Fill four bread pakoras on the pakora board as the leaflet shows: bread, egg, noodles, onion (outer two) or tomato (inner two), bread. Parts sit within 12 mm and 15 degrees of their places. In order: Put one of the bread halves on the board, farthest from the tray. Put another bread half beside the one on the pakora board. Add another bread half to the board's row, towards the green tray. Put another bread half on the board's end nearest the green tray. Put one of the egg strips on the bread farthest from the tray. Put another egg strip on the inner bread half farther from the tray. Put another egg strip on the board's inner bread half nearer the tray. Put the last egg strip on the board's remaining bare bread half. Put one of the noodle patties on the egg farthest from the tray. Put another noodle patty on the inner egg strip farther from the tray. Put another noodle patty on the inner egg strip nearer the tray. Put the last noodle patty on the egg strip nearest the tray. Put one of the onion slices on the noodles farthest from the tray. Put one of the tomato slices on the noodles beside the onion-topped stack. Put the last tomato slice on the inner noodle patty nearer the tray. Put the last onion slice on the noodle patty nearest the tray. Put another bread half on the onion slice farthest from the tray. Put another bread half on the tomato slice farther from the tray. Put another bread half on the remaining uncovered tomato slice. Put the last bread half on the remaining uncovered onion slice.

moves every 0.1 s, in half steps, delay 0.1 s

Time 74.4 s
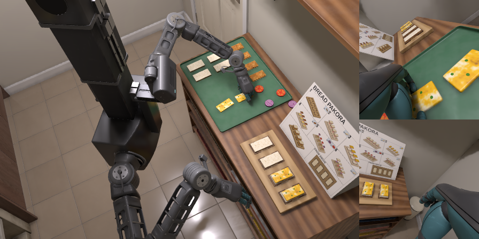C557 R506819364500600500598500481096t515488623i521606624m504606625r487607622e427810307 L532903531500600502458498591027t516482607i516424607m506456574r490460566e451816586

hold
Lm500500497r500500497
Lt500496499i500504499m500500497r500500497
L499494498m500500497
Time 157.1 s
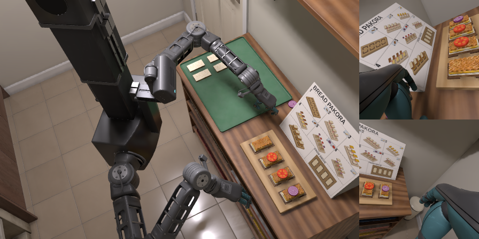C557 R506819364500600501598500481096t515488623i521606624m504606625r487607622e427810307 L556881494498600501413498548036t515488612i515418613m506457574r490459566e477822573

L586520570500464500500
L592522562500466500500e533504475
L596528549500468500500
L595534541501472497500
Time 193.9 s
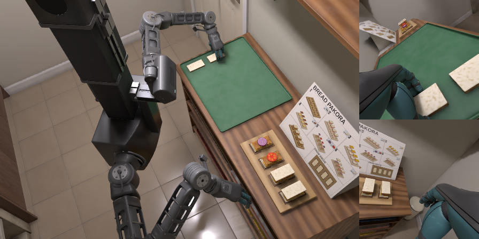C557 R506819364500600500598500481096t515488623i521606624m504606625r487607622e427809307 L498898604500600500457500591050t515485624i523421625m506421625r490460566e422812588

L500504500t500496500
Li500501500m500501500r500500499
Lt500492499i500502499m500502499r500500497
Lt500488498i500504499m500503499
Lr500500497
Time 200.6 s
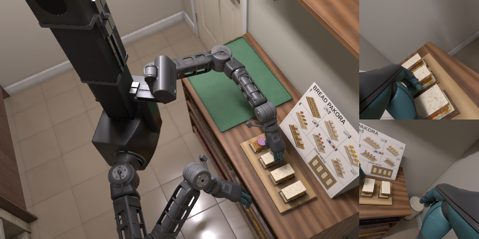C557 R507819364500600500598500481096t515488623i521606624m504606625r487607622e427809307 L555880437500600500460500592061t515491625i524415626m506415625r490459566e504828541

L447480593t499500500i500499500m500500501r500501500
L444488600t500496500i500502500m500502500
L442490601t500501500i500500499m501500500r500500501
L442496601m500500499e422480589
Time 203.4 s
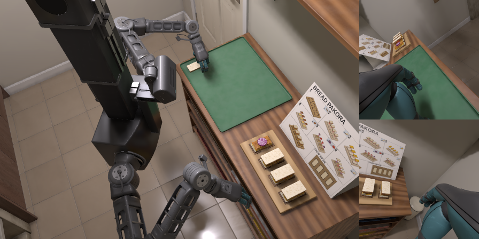C557 R506819364500600501598500481096t515488623i521606624m504606625r487607622e427810307 L476883577500600500458500591059t515490625i524416625m506416625r490460566e389806576

L467542560
L481538535503500501500
L493530515
L499516503
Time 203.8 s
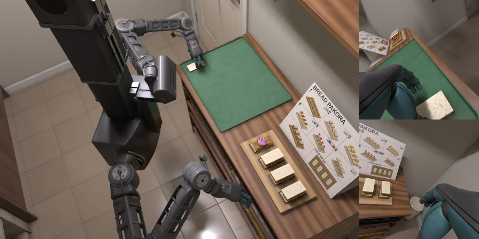C557 R506819364500600501598500481096t515488623i521606624m504606625r487607622e427810307 L469891590500600500458500591059t515490625i524416625m506416625r490460566e389809577

L500506500
hold
hold
hold
L502516499
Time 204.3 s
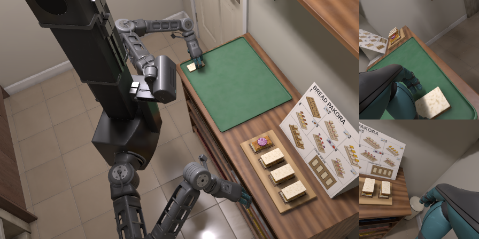C557 R506819364500600500598500481096t515488623i521606624m504606625r487607622e427809307 L469893590500600501458499591059t515490625i524416625m506416625r490460566e390809577

L502530499t500495500i500505500m500505500
L502532499
L501522502i500505500m500505500
Lt500496500i500505500m500505500
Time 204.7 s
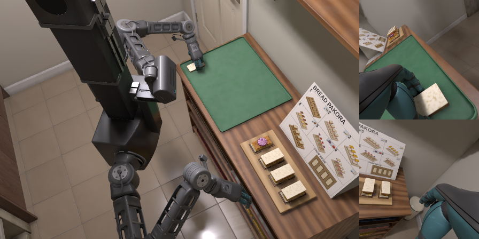C557 R506819364500600500598500481096t515488623i521606624m504606625r487607622e427810307 L469898590499600500458499591051t515486625i524420625m506420625r490460566e391811578

L500504500t500496500
Lt499499500i500501500m500501500
Lt500494499i500502499m500501499r500500498
Lt500489498i500504499m500503499r500500497
Lt500488498m500504499r500500497
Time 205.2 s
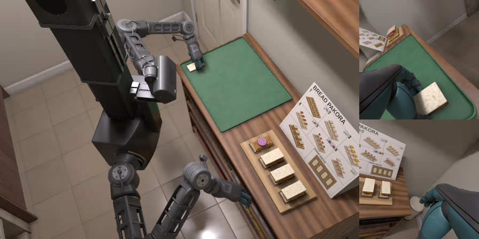C557 R506819364500600501598500481096t515488623i521606624m504606625r487607622e427809307 L469898590499600501458499591047t516485625i524423625m506423625r490460566e391811578

L499500498t500488499i499506500m500506500r500500497
L499492498m500506499r500500497
L499480498i499507500m500507499r500500497
L505464490r500500497
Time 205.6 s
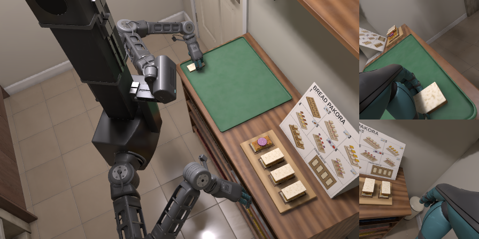C557 R506819364500600500598500481096t515488623i521606624m504606625r487607622e427810307 L469898590499600501458499591043t515482624i523424625m506424625r490460562e391811578

L515450473t501492499i500504499m500504499r500499497
L530444448t501494499i500502499m500502499r500499497
L545448425t501497500i500501500m500501500
L552458410t500498500i500501500r500499500
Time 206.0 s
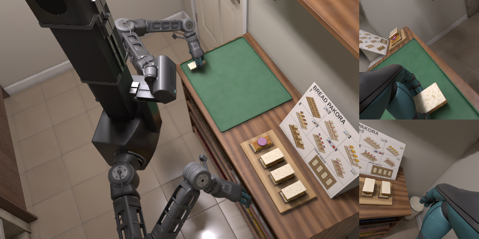C557 R506819364500600500598500481096t515488623i521606624m504606625r487607622e427809307 L473888583500600501458499591041t516481624i524425625m507425625r490459558e390807577

L556468404t500499500i500501500m500501500r500500502
L557474402497502499500t500499500r500500503
L559478401t500499500m499500500r500501504
L557482402t500499500i500501500
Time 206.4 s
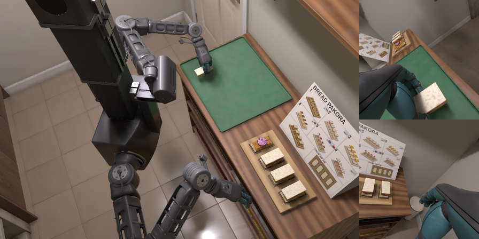C557 R506819364500600500598500481096t515488623i521606624m504606625r487607622e427809307 L483882566499600501458499591043t516482625i524425625m507425625r490458559e393805578

L556484400r500501502
L556486400t500497499m500501500r500500501
L558488399500502500500t500496499e570508527
L559490401t500494499i500503499m501503499r500499499
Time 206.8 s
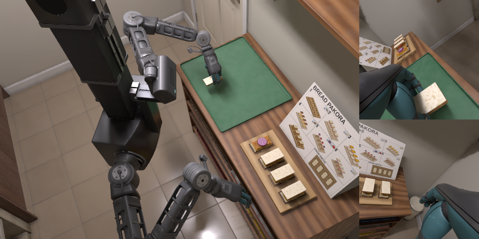C557 R506819364500600500598500481096t515488623i521606624m504606625r487607622e427810307 L496878543500600500458499591044t516483624i524424625m506424625r490459562e408805585

L559490401t500492499i500504499m500504499r500499498
L557492402t500491499i500505500m500505499r500500497
L556494400t501490499r500500497
L558496399t501491499
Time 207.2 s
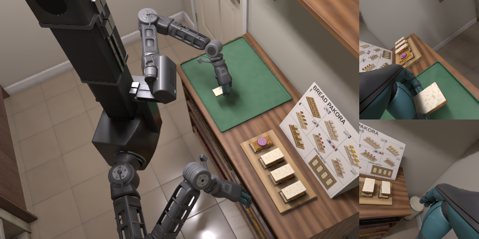C557 R506819364500600500598500481096t515488623i521606624m504606625r487607622e427810307 L508877523499600501459499591042t515482624i524425625m506425625r490459560e428808588

L558498399t501493499r500499498
L559498401499502498500t500496499i499503499m500503499
L559498401t500497500i499502500m500502500r500500501
L559500401t500498500i500501500m500501500r500501502
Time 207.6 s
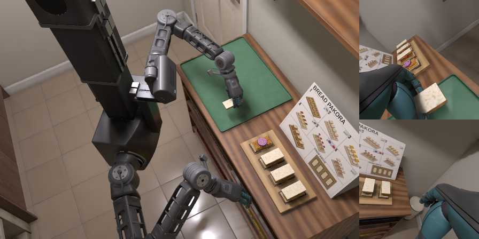C557 R506819364500600500598500481096t515488623i521606624m504606625r487607622e427810307 L518876505499600501460499592041t516481624i524426626m506425625r490458558e446813587

L558502399t500498500r500501503
L556504400t500498500i500501500r500501503e609530448
L556506400t500498500r500500503e605522439
L558508403t500499500m500501500
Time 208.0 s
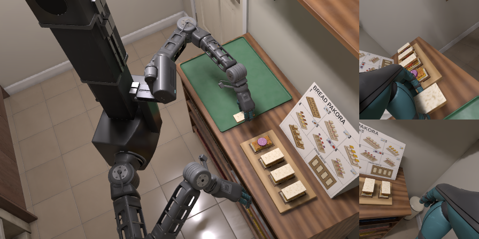C557 R506819364500600500598500481096t515488623i521606624m504606625r487607622e427810307 L530877484499600500460499592042t515483625i524425626m506425625r490459561e469820579

L556510406499502498500r500500502
L551512414
L544514424r500501502
L535518440
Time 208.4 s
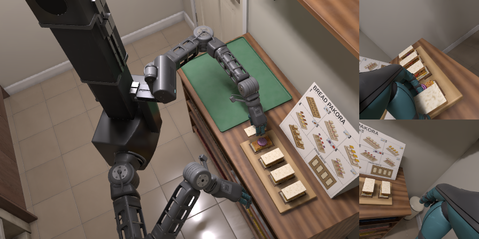C557 R506819364500600500598500481096t515488623i521606624m504606625r487607622e427809307 L542879465500600500461499592044t515484625i524425626m506425626r490459563e488825565

L526522456
L517524472
L508522486500500500500i500500499
L501516497
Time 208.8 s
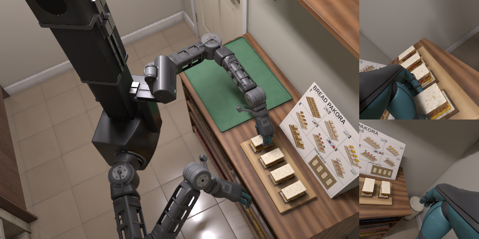C557 R506819364500600500598500481096t515488623i521606624m504606625r487607622e427809307 L547883455500600500461500592044t515484625i524425626m506425626r490460565e495828556

Lm500500499
Lt500495499i500502500m500501499
Lt501492499i500503500m500503499r500499498
Lt501489498i499505499m500505499r500500497
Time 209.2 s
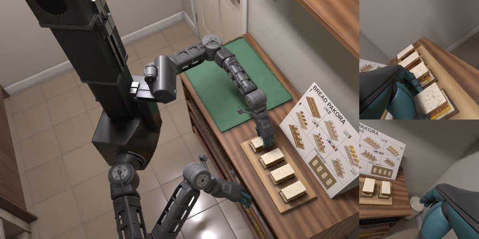C557 R506819364500600500598500481096t515488623i521606624m504606625r487607622e427809307 L548885455500600500461500592044t515483624i524424625m506424625r490460565e495829555

Lt501492499i499504499m500504499r500500498
Lt500498500i500501500m500501500r500501501
L500498500t500502500i500498500m500498500r500500502
Lt500504500i500496500m500496500r500500502
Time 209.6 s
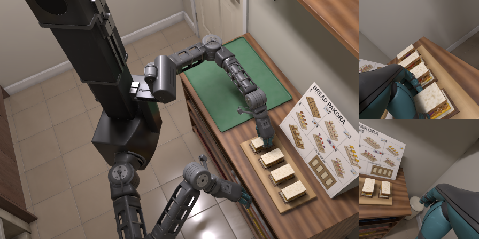C557 R506819364500600500598500481096t515488623i521606624m504606625r487607622e427809307 L548885455500600500461500592042t516482624i523425625m506425625r490460563e495829555

Lt500506500i500494500m500494500
Lt500508500i500493500m500493500r500500501
Lr500500501
Li500497500m500497500r500500501
